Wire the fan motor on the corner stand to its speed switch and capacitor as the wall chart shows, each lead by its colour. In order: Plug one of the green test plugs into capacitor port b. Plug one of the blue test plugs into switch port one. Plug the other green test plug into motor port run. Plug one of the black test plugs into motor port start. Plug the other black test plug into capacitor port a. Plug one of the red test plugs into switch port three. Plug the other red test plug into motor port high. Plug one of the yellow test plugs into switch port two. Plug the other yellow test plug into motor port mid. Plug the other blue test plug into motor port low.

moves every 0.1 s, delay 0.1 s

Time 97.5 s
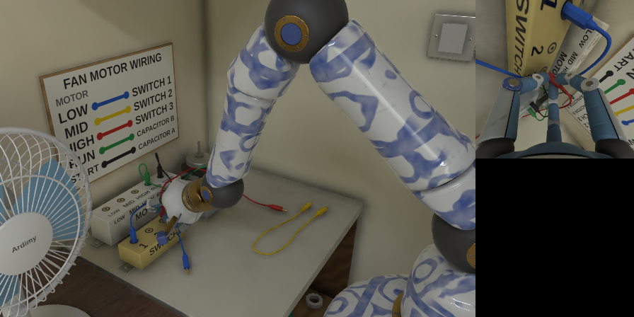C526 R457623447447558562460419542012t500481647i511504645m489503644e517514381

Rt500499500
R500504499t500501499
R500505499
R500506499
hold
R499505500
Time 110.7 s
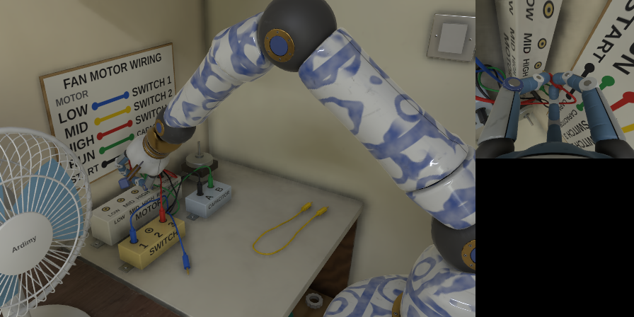C526 R438611467450569553458427554011t500483646i510499643m488505645e516519388

hold
hold
R500500500
R500503499499500502500
R500505499
R501505499499499502500
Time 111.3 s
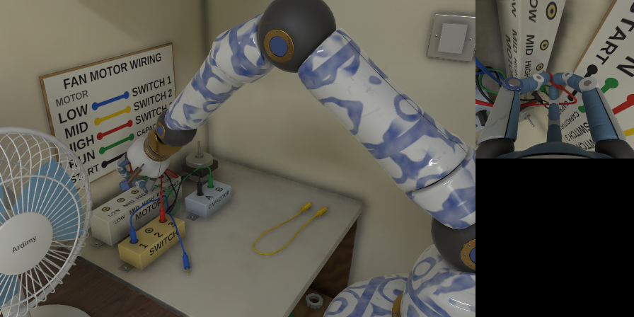C526 R438612466449568552458427554011t500483646i510499643m488505645e516519389

R500505499499499502500
R500503501
R500502502
R500501503
R500502503
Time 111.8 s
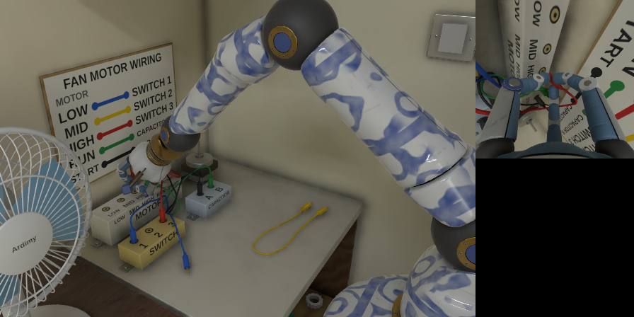C526 R438615467447568551460427555011t500483646i510499643m488505645e517520393

R500504501
R500505499
R500505499
R500504500
hold
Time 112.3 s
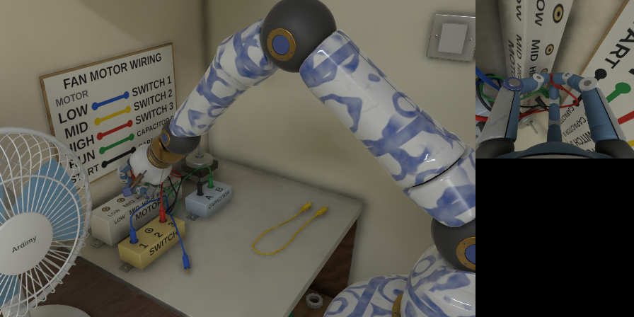C526 R438616467447568551460427555011t500483646i510499643m488506646e517521394

hold
R501503500
R501505500
R500505500
R500505500
